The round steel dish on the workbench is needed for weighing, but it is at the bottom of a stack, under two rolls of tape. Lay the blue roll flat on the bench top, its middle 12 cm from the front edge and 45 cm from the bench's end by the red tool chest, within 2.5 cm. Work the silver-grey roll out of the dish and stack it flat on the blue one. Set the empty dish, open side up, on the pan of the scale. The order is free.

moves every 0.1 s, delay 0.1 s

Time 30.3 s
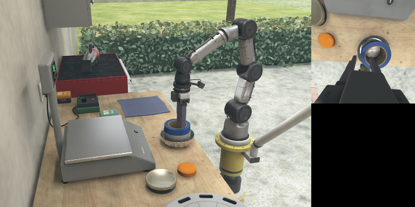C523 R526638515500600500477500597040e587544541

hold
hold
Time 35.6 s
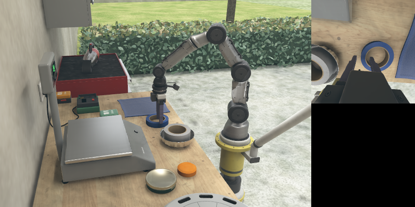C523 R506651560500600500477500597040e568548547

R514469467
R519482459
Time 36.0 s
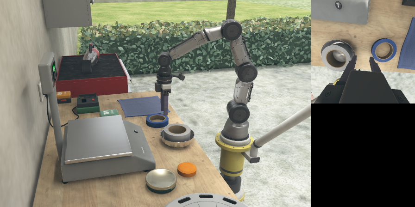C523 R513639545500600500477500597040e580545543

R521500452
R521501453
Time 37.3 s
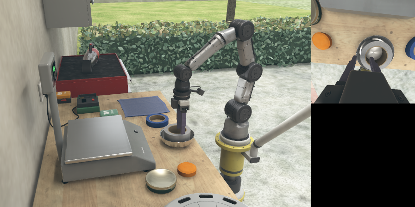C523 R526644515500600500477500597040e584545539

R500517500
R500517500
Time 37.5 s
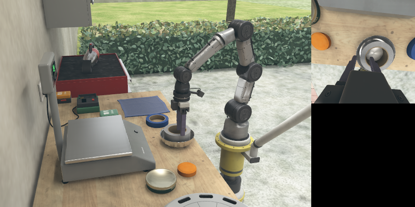C523 R526648515500600500477500597040e582546539

R500512500
R500508500
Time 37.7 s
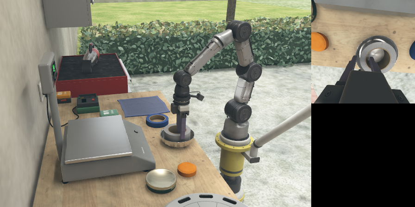C523 R527651515500600500477500597040e581546538

hold
hold
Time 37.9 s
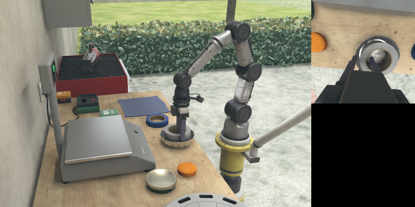C523 R526653515500600500477500597040e580547538

R500500500500500500460
hold
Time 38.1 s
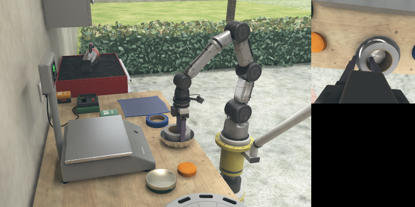C523 R526653515500600500477500597040e580547538

hold
hold
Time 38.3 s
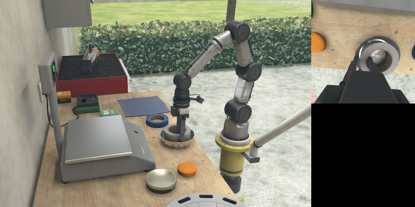C523 R526653515500600500477500597020e580547538

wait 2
R500498500
R500491500
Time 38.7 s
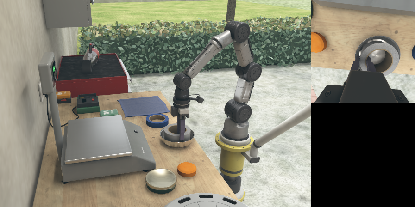C523 R527653515500600500477500597020e580547538

R499482500
R499476500
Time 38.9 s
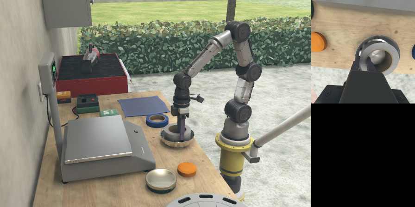C523 R527650515500600500477501597020e582546539

R500474500
R500479500
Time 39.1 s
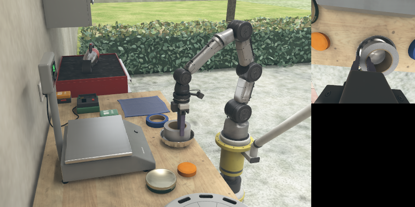C523 R526645515500600500477500597020e585545540

R500487500
R500494500
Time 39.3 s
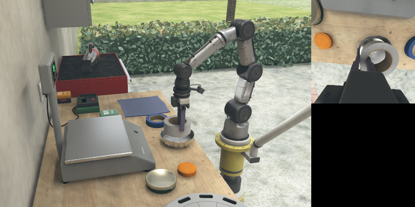C523 R526641515500600500477500597020e586545540

hold
hold
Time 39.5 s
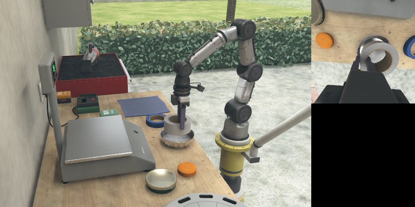C523 R527640515500600500477500597020e586545540

hold
R496500508
R491500519
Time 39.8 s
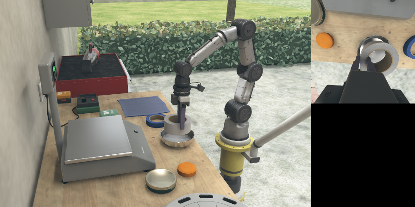C523 R526640515500600500477501597020e586545540

R486500530
R483500538
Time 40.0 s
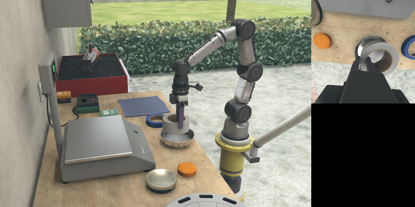C523 R524640520501600499477501597020e585545541

R481500543
R480500545
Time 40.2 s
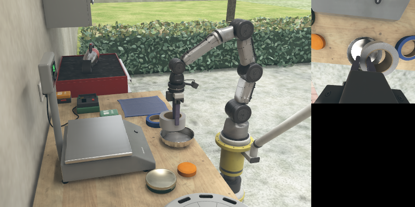C523 R520641529501600499477501597020e583545541

R480500545
R480500544502500501500
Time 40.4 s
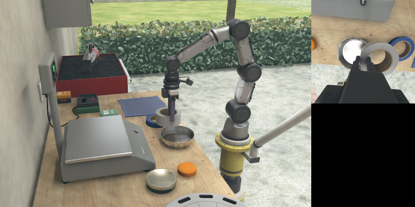C523 R516641539501600499477501597020e579545543

R480500544
R481502542
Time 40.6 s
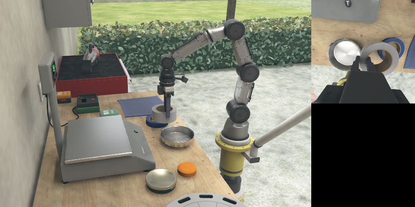C523 R511641549500600500477500597020e575546544

R485510532
R490517522
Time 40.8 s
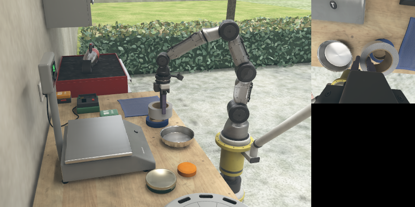C523 R507642557500600500477500597020e570547547

R495518511
R498515504
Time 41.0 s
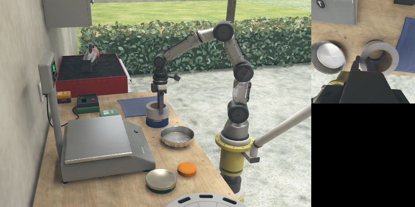C523 R505646561500600500477500597020e567548548

R500509500
R500505500500500500520
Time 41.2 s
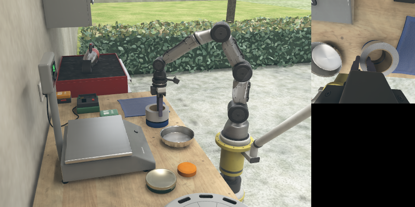C523 R505649562500600500477500597020e566549548

hold
hold
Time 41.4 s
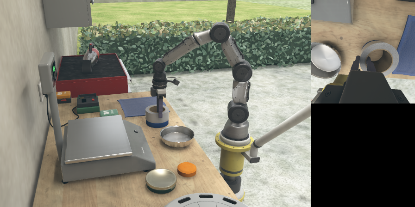C523 R505650562500600500477500597027e566549548

hold
hold
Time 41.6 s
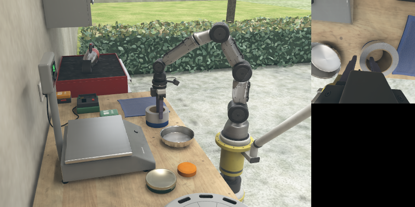C523 R505650562500600500477500597040e566549548

hold
R501490499
R502480498499500500500
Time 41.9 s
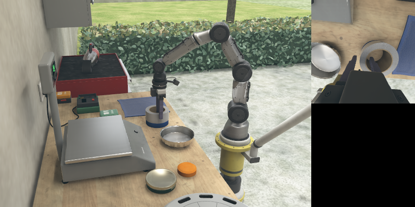C523 R505650561500600500477500597040e567549548

R506477494495500499500
R512480489490500497500
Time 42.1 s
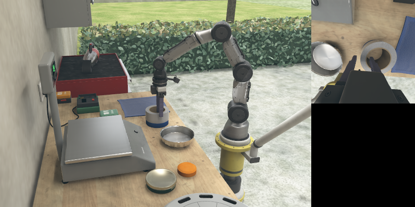C523 R506645561500600499477501597040e570548548

R518488484486500496500
R521496481484500496500
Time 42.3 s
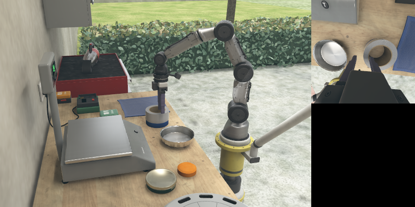C523 R509640558502599490477510597040e572547548

R520503481484500496500
R516507482485500497500
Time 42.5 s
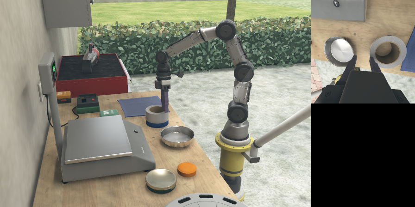C523 R514640554505597478478523595040e573547549

R512514484490500498500
R510520486
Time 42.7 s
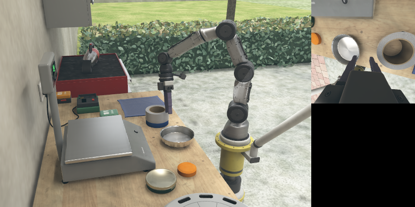C523 R517642550507594468478533592040e572547549

R506519490
R502513495
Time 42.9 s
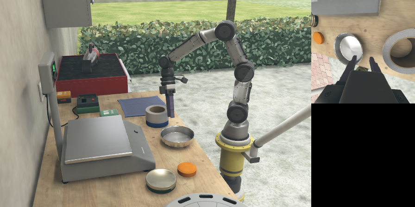C523 R519647547508594466478534591040e572548549

R501506498
R500502499
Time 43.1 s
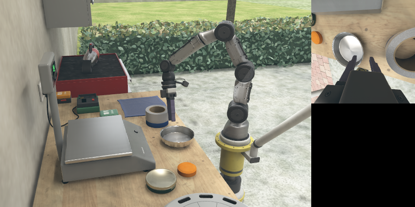C523 R519649546508594467478534591040e571548549

hold
hold
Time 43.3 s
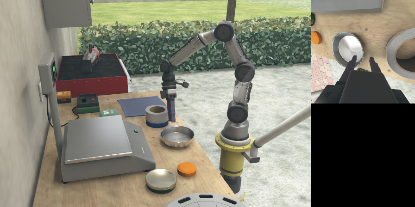C523 R519650546508594467478534591040e571548549

R500506498
R501514495
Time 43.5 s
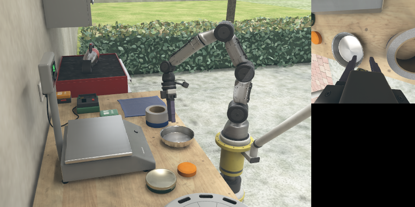C523 R519651546508594467478534591040e570548549

R502518493
R502518493
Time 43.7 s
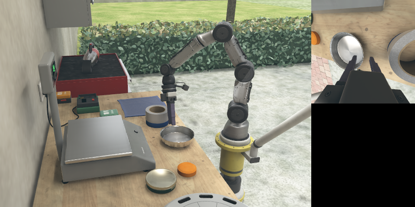C523 R520655544508594467478534591040e569549549

R501514495
R501509496
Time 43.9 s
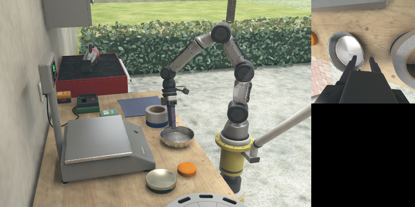C523 R520658543508594467478534591040e567550549

R500504498
hold
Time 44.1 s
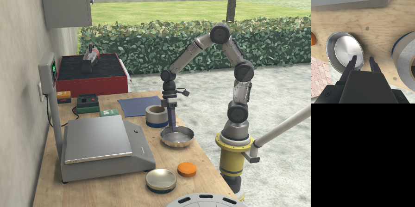C523 R520659542508594467478534591040e567550549

hold
R500500500500500500460
hold
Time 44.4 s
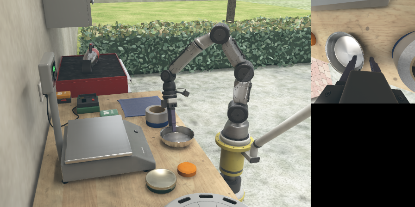C523 R520659542508594467478534591040e567550549

hold
hold
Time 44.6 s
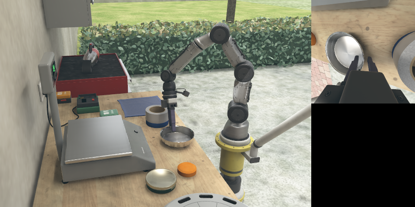C523 R520659542508594467478534591013e567550549

hold
hold
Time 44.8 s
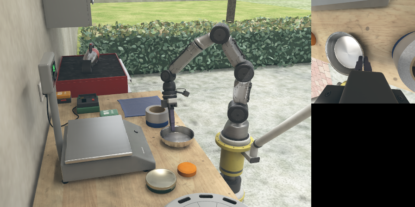C523 R520659542508594467478534591004e567550549

R500496500
R500489500
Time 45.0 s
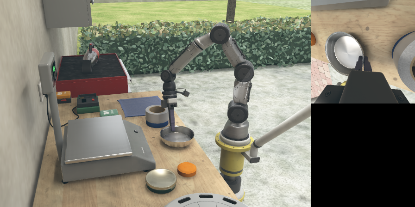C523 R520659542508594467478534592004e567550549

R500482500
R500479500
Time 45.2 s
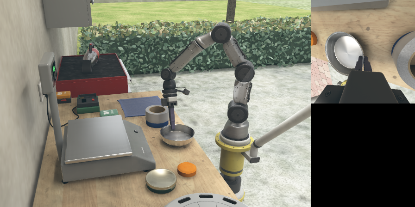C523 R520655542508594467478534592004e569549549

R500480500
R499486500
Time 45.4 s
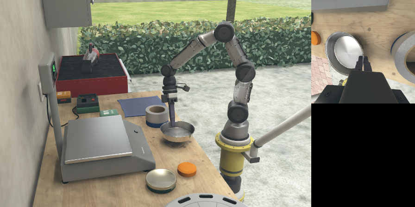C523 R520651542508594467478534592004e572548548

R500492500
hold
